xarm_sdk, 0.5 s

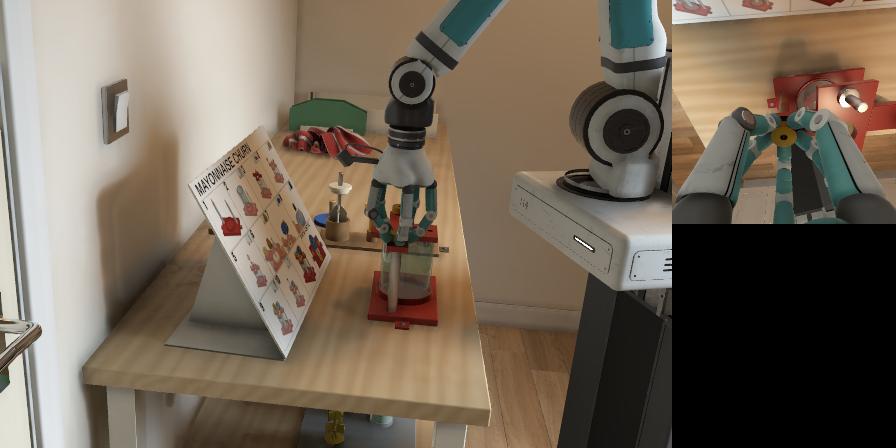R 364 -95 1006, 0 0 -100, -99 -17 0, 24, tips 0 -20 147, 19 -6 147, 12 16 147, -12 17 147, -19 -7 146. Base. Camera 764 1012 1433, -24 -91 -34, -97 24 5
arm.set_servo_cartesian([364.2, -94.6, 1006.1, 179.9, 0.0, -80.2])
arm.set_gripper_position(127)
arm.move_thumb(0.0, -19.6, 146.6)
arm.move_index(18.8, -6.2, 146.8)
arm.move_middle(11.7, 15.8, 146.6)
arm.move_ring(-11.8, 16.5, 146.6)
arm.move_little(-18.9, -6.6, 146.1)
base.move(0.0, 0.0, 0.0)

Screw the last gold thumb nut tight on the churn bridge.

arm.set_servo_cartesian([363.9, -94.1, 1008.4, 179.9, 0.0, -89.2])
arm.set_gripper_position(143)
arm.move_thumb(0.0, -20.6, 146.6)
arm.move_index(20.0, -6.2, 147.0)
arm.move_middle(12.9, 17.0, 146.4)
arm.move_ring(-13.4, 17.8, 146.3)
arm.move_little(-20.3, -7.7, 146.4)
